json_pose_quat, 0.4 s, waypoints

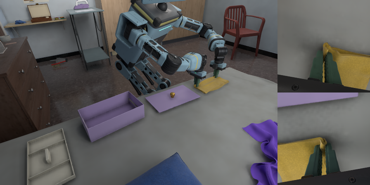R 460 21 572, 2 -1 -100, -94 34 -2, 9. L 539 235 573, 0 -1 -100, 94 -35 0, 6. Base. Camera 782 -1070 1220, -53 65 -55, 79 61 -6
{"right": {"position": [0.460, 0.021, 0.572], "rotation": [0.003, -0.573, 0.819, -0.011], "gripper": 0.009}, "left": {"position": [0.539, 0.235, 0.573], "rotation": [0.004, 0.821, 0.571, -0.001], "gripper": 0.006}, "base": [0.000, 0.000, 0.000]}

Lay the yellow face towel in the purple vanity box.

{"right": {"position": [0.456, 0.021, 0.576], "rotation": [-0.003, -0.575, 0.818, -0.004], "gripper": 0.000}, "left": {"position": [0.538, 0.237, 0.579], "rotation": [0.000, 0.821, 0.571, -0.003], "gripper": 0.000}}
